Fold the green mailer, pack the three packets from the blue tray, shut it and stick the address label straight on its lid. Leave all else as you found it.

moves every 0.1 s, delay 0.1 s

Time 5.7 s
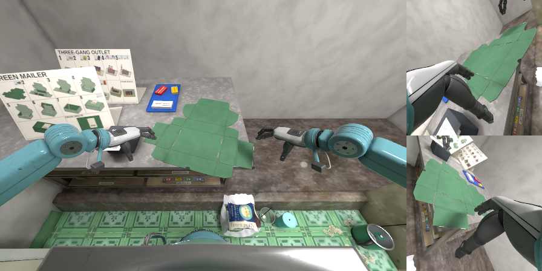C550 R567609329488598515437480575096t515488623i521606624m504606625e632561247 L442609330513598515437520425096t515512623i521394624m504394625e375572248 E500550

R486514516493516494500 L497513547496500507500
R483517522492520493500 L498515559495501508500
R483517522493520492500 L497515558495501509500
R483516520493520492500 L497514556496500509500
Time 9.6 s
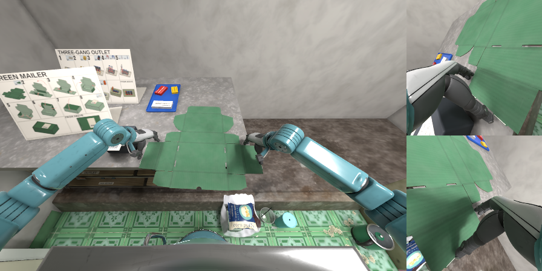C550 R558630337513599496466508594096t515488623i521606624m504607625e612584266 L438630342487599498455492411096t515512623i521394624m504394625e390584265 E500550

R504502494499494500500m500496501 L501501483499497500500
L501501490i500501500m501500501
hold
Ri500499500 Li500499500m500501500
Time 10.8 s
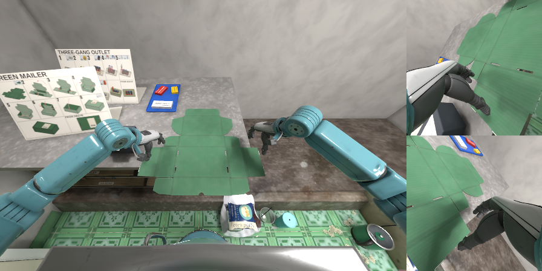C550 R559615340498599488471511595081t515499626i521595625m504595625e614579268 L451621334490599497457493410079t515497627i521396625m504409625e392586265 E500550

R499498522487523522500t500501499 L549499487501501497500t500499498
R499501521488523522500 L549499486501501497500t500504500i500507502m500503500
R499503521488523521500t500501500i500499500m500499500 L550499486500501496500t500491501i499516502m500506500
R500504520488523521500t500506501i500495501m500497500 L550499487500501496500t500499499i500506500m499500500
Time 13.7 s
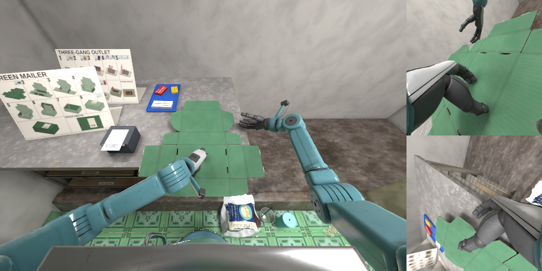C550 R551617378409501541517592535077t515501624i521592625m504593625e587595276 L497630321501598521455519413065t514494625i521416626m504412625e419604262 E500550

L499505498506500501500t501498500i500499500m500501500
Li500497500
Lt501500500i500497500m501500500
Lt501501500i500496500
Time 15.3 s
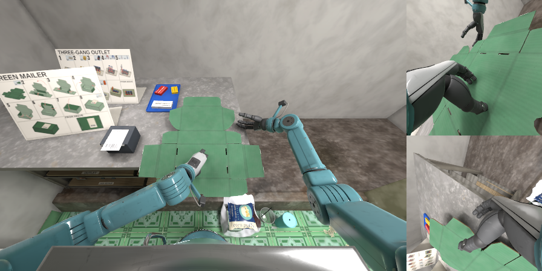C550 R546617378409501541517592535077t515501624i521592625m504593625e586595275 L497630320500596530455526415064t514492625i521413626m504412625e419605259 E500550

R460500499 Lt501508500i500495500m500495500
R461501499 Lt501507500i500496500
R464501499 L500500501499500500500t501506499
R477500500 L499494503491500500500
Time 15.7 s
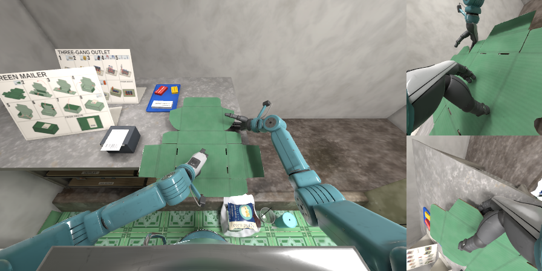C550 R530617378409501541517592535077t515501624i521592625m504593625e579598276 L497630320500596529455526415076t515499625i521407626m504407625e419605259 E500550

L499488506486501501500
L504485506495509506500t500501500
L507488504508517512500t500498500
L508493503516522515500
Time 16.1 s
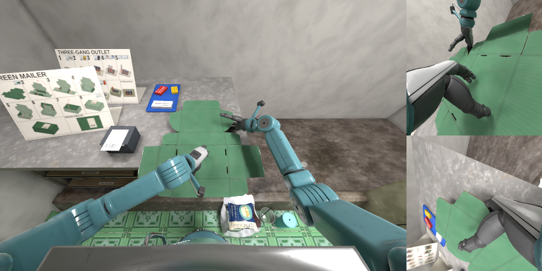C551 R526617377409501541517592535077t515501624i521593625m504593625e576598276 L498626321496598521447516417080t515502624i521407626m504407625e420603266 E500550

L509498504518523516500
L509500505518523516500
L509501505517523516500
L508501505517523516500
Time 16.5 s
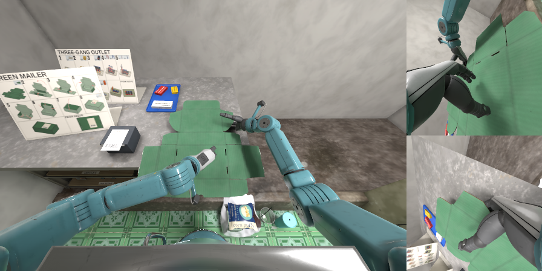C551 R526617377409501541517592535077t515501624i521593625m504593625e576598276 L501624324486586548419518444078t516500624i521407626m504407625e418599271 E500550

L507502505518523515500e490486515
L507505504517523515500e490486514
L506509505515521514500
L504514503510514509500
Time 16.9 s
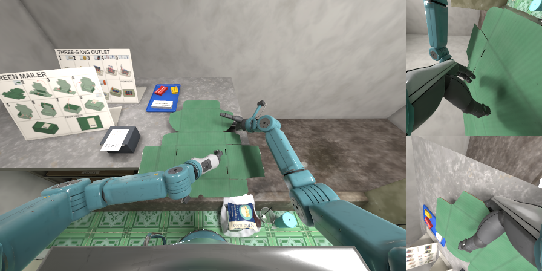C551 R526617377409501541517592535077t515501624i521593625m504593625e576598276 L504625327488568573403507478078t516500624i521407626m504407625e415593277 E500550

Ri501501500 L501518501
L500519499
L500517499
L499513500
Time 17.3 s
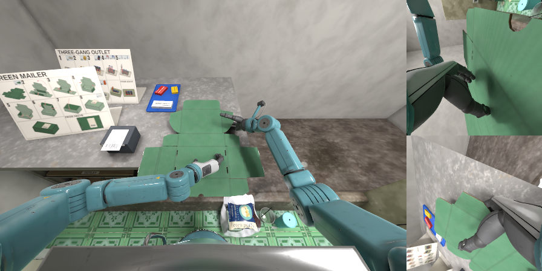C550 R526617377409501541517592535077t515501624i522594625m504593625e576598276 L505630328492562578401504487078t514500624i518407625m504407625e414593277 E500550

Ri500499500 Lt502499501
Lt504499501i505499500
Lt505499501i506498500
R499498500501499500500i499498500 Lt506499501i507498500
R499487494507499500500
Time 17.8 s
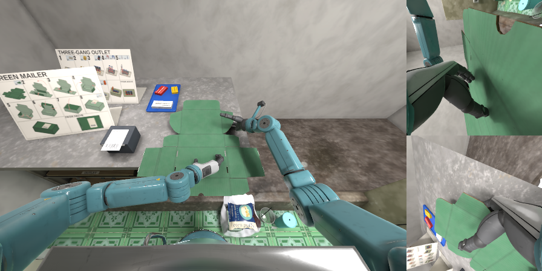C550 R526617378409500541516592535077t515501624i522594625m504593625e576598276 L505631328492561579401504487078t511500624i517408625m504407625e414594276 E500550

R498474488513499499500 Lt507498501i508498500
R498464483519498498500 Lt507498501i506498500
R498460479524496498500i500498501 Lt508498500i507498500
R499459475528494497500m500499500 Li507498500
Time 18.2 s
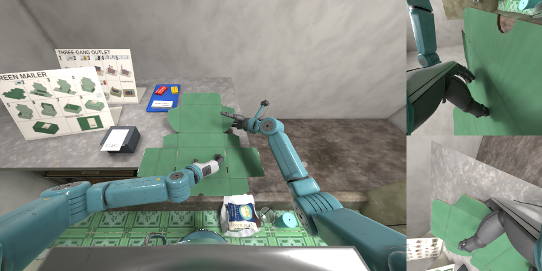C550 R526609374408496540517587547078t515501624i521593625m504594625e578602270 L505631328492561579401505486078t512500624i518408625m504407625e414594276 E500550

R500459472531492496500 Lt508498500i508498500
R501461468532491496500i501498500 Lt509498500
R501466463532490496500m500498500 Li508498500
R500477454530492495500 Lt509498501i509498501
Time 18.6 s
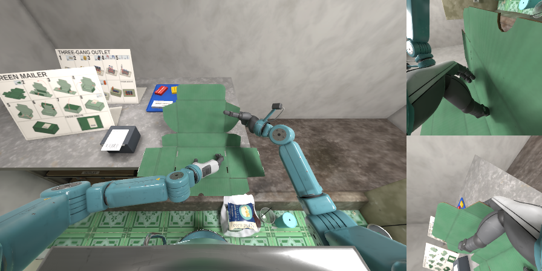C550 R525590360404485525514554583077t515501624i521592626m504594625e585604259 L505631328492561579401505486078t513500624i519407625m504407625e414594276 E500550

R500489445527495494500 Lt509497501
R500500440525497494500i500501500
R500507440523498496500
R500516442521499498500 Li508497500
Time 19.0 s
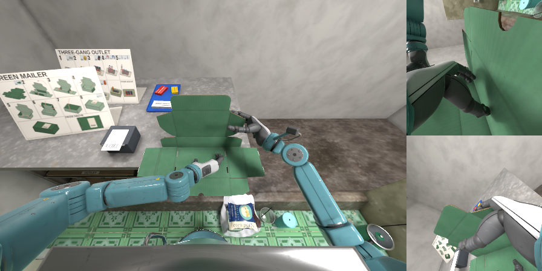C550 R525583337402487511509516598076t515501624i522591626m504593625e592606241 L505630329492561579401505487078t515500624i521407626m504407625e414594276 E500550

R500522444519499500500
R500527450518499501500m500499499 Li509497499
R500529457517500500500 Lt509497501
R500528466515500500500
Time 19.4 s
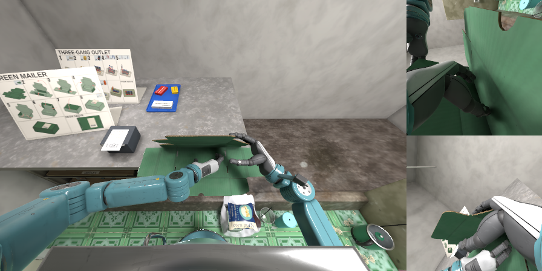C550 R526592314401485507509488599076t515501624i522592626m504593625e581608216 L505630329492561579401505487078t515500624i521407626m504407625e414594276 E500550

R500521478510499500500
R500500504499499500500e506500504
R500479530489499500500i500501500m500500501e529502522 Lt508497500
R499470544484499500500
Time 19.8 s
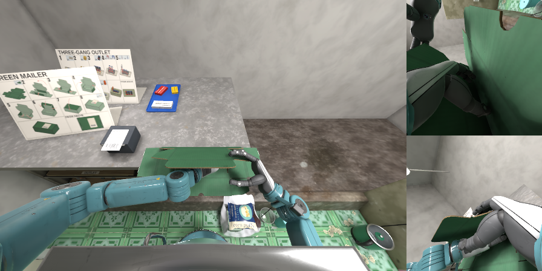C550 R526599305401484505509476597076t515501624i521592626m504592624e573607209 L505630329492561579401505486078t515500625i522407625m504407625e415594277 E500550

R499471548482500500500
R500476551482501500500
R501482553482501501500
R502488555481501502500 Li507497500
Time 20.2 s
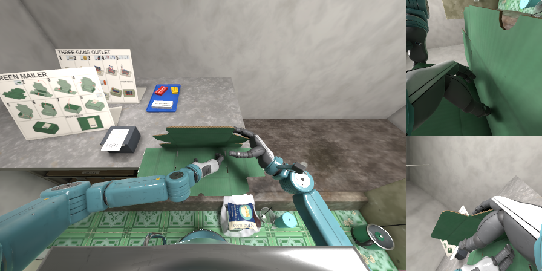C550 R525588321401486507507497600077t515501624i522593626m504592625e592606228 L505630329492561579401505486078t515500624i522407625m504407625e414594276 E500550

R505492554481502503500e514487553
R520496544484502503500
R537499531488501502500
R550500519493501501500
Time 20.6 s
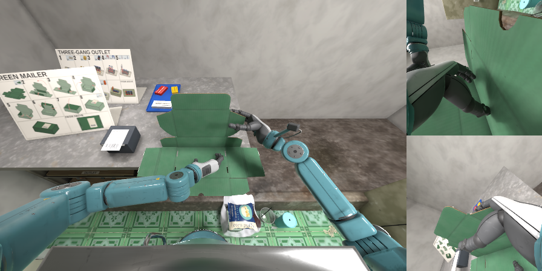C550 R528583344402485512508525596077t515501624i522593626m504592625e600600249 L505630329492561579401505486078t515500624i521407625m504407625e415594276 E500550

R551500512496501501500
R533501507 Li507497500
R513501503
hold
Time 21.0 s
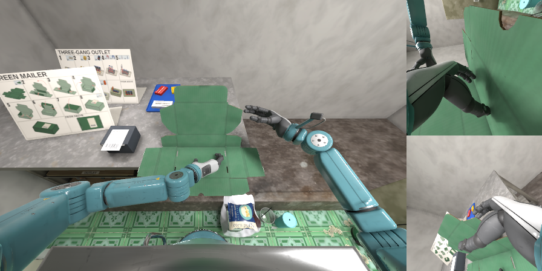C550 R546583350402484514508532594077t515501624i522593626m504592625e606596250 L505630329492561579401505486078t515500624i521407625m504407625e414594276 E500550

R500501501
hold
R500501501499500500500
R505504492t500505500i500496500m500495500 L499505498t508502501i507492500m500495501
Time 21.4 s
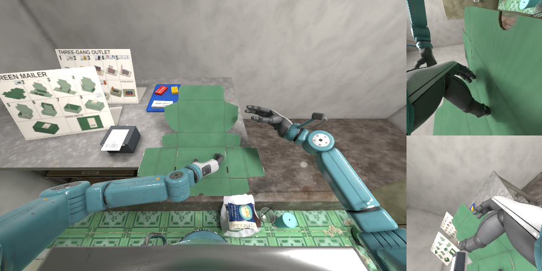C550 R547583350402484514508532594077t515501624i522593626m504592625e606596250 L505630329492561579401505486078t515500624i521407625m504407625e414594276 E500550

R515511472501501499500 L499492498496500502500t508507500i508486498m500489500
R518518455506503496500i500496500m500495500 L494483500491501501500t508513498i507485497m500487500
R511521448514506489500t500504500i500496500m500495500 L483482505481504500500t502513497i502489496
R501522452521508484500t500504500i500496500m500495500 L473489508472506500500t494507499i494498500
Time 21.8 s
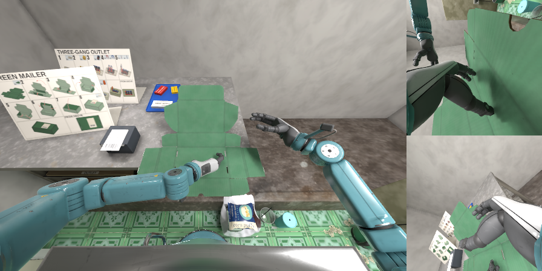C551 R551587339402487516511530595068t515505624i521589626m504588625e607597238 L504627328492565575401503487094t522505624i528395624m504398625e412591278 E500550

R495522461524509481500t500504500i500496500m500495500 L470494509469506500500t493503500i493502501
R492521466525510480500t500504500i500495500m500495500 L472498508470506499500t494500500
R491520466526510480500t500504500i500495500m500495500 L474503508472506499500
R489521466527510480500t500504500i500495500m500495500e435508459 L479508507477504499500
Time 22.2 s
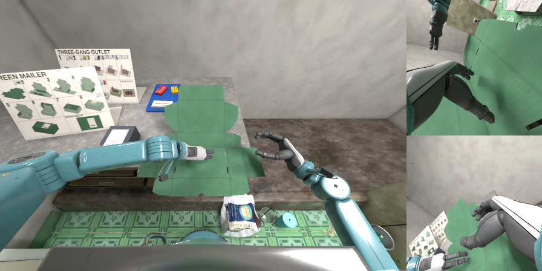C551 R550597322404505527527493596059t515509624i521584626m504582626e594602214 L493625330497590544400499495096t517513623i522393624m504393625e402573288 E500550

R488522466527510479500t500504500i500495500m500495500e441500464 L489512505487502499500
R489522466527511479500t500504500i500495500m500495500e450494469 L497515501
R489523466527511479500t500504500i500495500m500495500e458491474 L500516499
R489523466527510478500t500504500i500495500m500495500e466490480 L500513499
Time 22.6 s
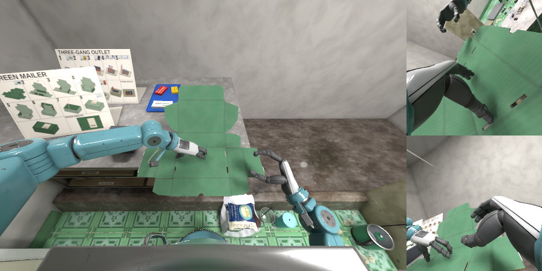C550 R546606309413518546532450580048t515514624i521578626m504576626e569603198 L487630331500597525400500500096t516513623i522394624m504393625e401568290 E500550

R489523466527510478500t500504500i500494500m500494500e474491484 L500511499
R489524467527510479500t500504500i500494500m500494500e483492488 Lm501500500e502501502
R489524468526510479500t500504500i500494500m500494500e493494492 Li500501500
R487526468526510479500t500505500i500494500m500494500e500497496 L499510500t501498501
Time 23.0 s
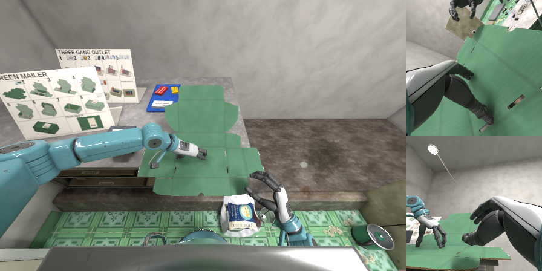C550 R542615295429520567522415549037t515518624i521572626m504569626e557599191 L488631332502597525400502500096t515514622i521394624m503394625e401568290 E500550

R483532470526510479500t500505500i500494500m500494500e505503503 Lm501499500
R479538476522508482500t500505500i500494500m500494500e510509512 Lt501497501
R474543489514505488500t500505500i500494500m500494500e513515523 Li501501501m501499501
R471544502506502493500t500505500i500494500m500494500e510519532 Lt502496501
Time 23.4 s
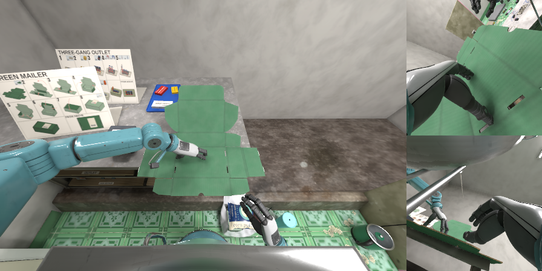C550 R536628283445511583501401513025t516524625i521564626m504562626e557600192 L488631332502597525400502500096t514514622i521394624m504394625e401568291 E500550

R470539512t499505500i500494500e503519536
R472528519500499499500t499505500i500495500e499516534 L499510500t502495502
R475513526t500506500e499512528 Lt502494502m501499500
R482502526t500506500e498507518 Li501501500
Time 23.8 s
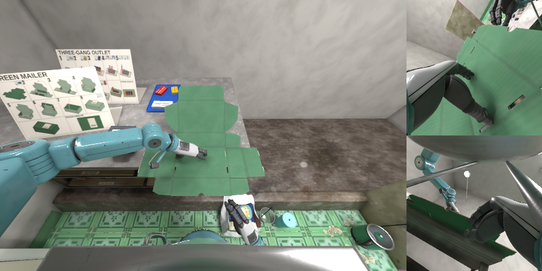C550 R524643286448508585496400507013t515529625i521558626m504557626e559607207 L488631332502597525400502500096t515515622i521394624m504394625e401568291 E500550

R491499516499499499500t500506500 Lt502493502
Rt500502499i500499499m500499499
Rt500506498i499496498m500498499 Lm501499501
Rt500502500i499500500m500501500 Lt502493503i501503501
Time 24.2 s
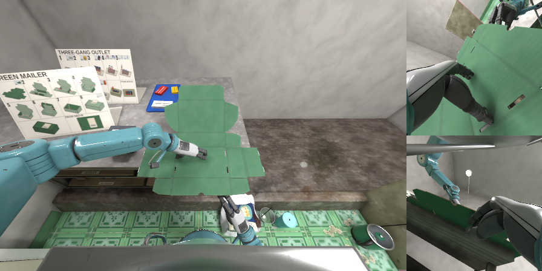C550 R519644293447509584495400507005t515535625i521556626m504555625e558609212 L488631332502597525400502500096t515514622i521393623m504393625e401568291 E500550

Ri500501501 Lt502492503
R500498501t500500501 Li500504501
R500490501498499499500 Li500506501
R500483501496499498500m499503501 Li500507502
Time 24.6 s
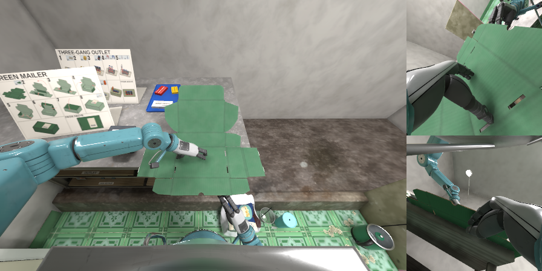C550 R519643293447509584495400507003t515537624i521556626m504555625e558609211 L488631332502597526400502500096t515513623i522394624m505394625e401568291 E500550

R501480502496498497500 Lt501492502i500509503
R501478503495498497500e503490479 Li500510503m500498500
R501477506494497496500m500504502e502490480 Li500512503
R500476510494497495500m500505502e506492483 Li501513503
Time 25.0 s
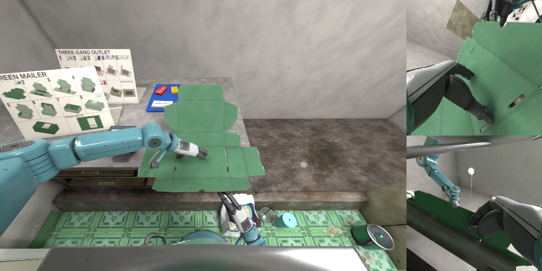C550 R519636293445516582491401513002t515538624i521556626m504554624e560605202 L488631332502597525400502499096t515513623i521395624m504394626e401568291 E500550

R501475515493497495500 Lt501491503i501514504
R500476520492496494500m500506502 Li502515504
R501480524491495493500 Lt502490503m500501500
R500484528489495492500 Li502514503
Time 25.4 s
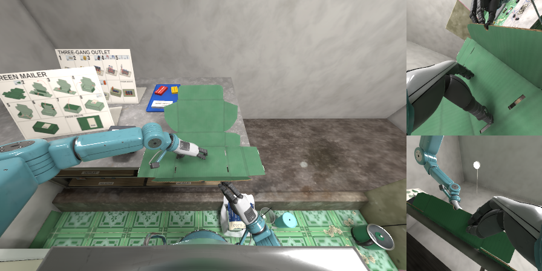C550 R519626298443529577483404523002t515538624i521556626m504554624e564603197 L488631332502597525400502499096t515513623i520396625m504392626e401568291 E500550

R500490531486496489500m500507503e549503525
R500495531484496487500e563501539
R500501528485496487500m500508503 Lt503492502i503513503
R501504518491498491500 Li504512503
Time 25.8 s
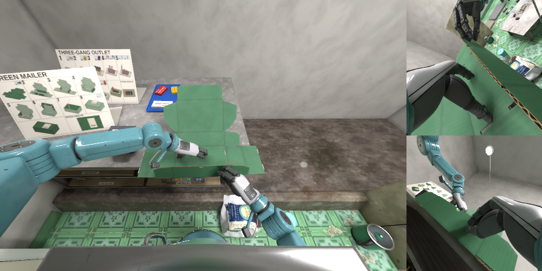C550 R519622309444551565467414539002t515538624i521556626m504554624e584604207 L488631332502597526400502499096t515511623i519398625m504393626e401568291 E500550

R501503498503501501500m499508504 Lt503493502
R500501480512504511500m499506503
R501506468515505513500 Li504512502
R502512464514504511500
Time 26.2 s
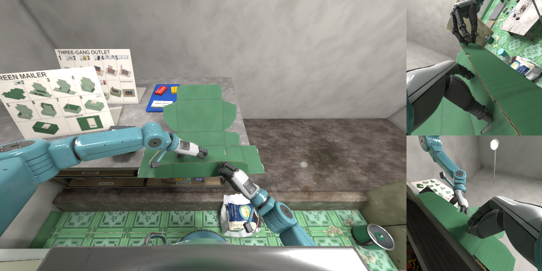C550 R519622309444550566467414538005t515538624i521556626m504560627e582604206 L488631332502597526400502499096t515511623i520399625m504393626e401568291 E500550

R510513472506496502500m500499500 Lt503494501i505511502
R520508485496486490500m500498499e552490505
R527503495490479482500m500496498 Lt503495502i504511503
R527500500488477481500m500496498
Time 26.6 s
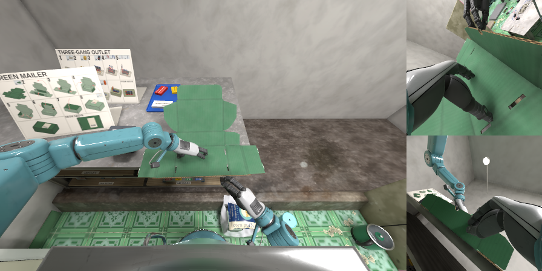C550 R524625298438543566467410529005t515538624i521556626m504561627e579601198 L488630332502597526400503499096t515511623i521399625m504393626e401568291 E500550

R525500501487476481500m500496499 Lt503495501
R524500501487477480500 Li504510502
R525500501487477480500 Li504509502
R524500502487478480500
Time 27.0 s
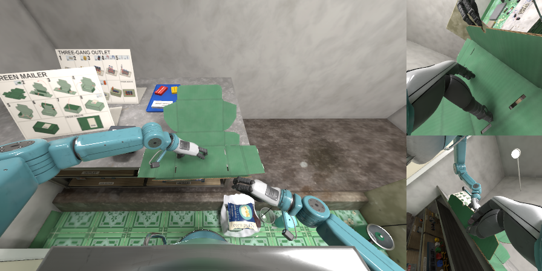C550 R534626297438570534434429526003t515538624i521556626m504556626e614589218 L488631332502597526400503499096t515511623i521400626m504393626e401568291 E500550

R519500502490484485500 Li504508501
Lt503495501
Lt503497500i503507501
R500501500 Li503508502
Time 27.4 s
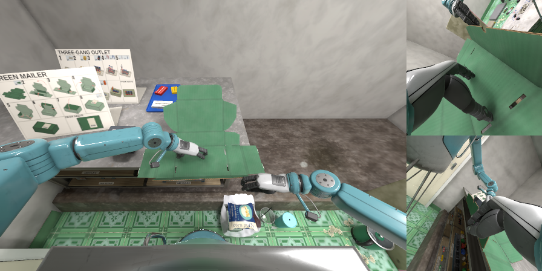C550 R542627296449585511417447517003t515538624i521556626m504556626e626577234 L488631332502597526400503499096t516510623i521400626m504393626e401568291 E500550

Li503510502
Lt504497501
Lt503498500
R501500504500499500500 Li503511503
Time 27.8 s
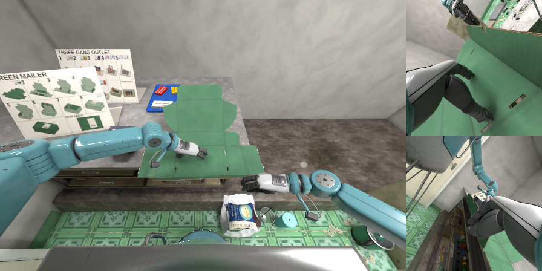C550 R542627296448585511417447517003t515538624i521556626m504556626e626577234 L488630332502597526400503499096t516511622i521400625m504393626e401568291 E500550

R503500515500498502500e496506511 Li503511503
R505501526500497503500 Li503511502
R504502532501498504500 Lt503497501i503510502
R501502532501499505500
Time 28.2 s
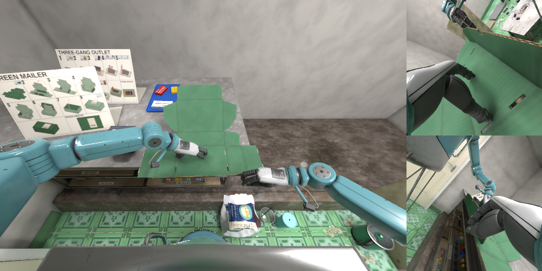C550 R543627303446583510418445515003t515538624i521556626m504556626e624580238 L488630332502597526400503499096t516511622i521400626m504393626e401568291 E500550

R497502531501500505500
R492502530501500506500 Li502509502
R485502527501500507500m501501500
R479502521501500506500
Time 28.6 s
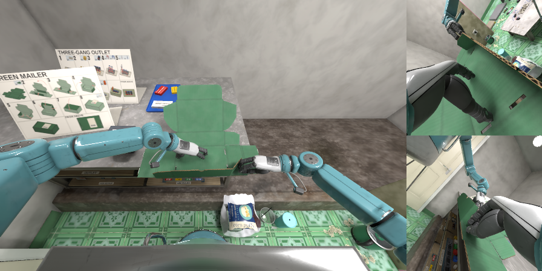C550 R541627315438578511423437513003t515538624i521556626m504555625e616588246 L488630332502597526400503499096t515511622i521400626m504393626e401568291 E500550

R474502513500501505500m500502500
R472502504500501504500m500502500
R473502494e492506500
R475502486
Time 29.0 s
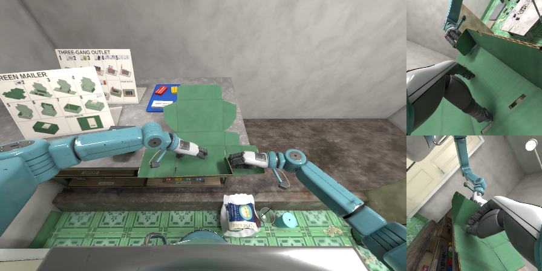C550 R530628319433573511428432513003t515538624i521554625m504556625e608594251 L488630332502597526400503499096t515511622i521400626m504393626e401568291 E500550

R479501483i500502500m500499500
R483501485
R491501491i500502500
R501500500
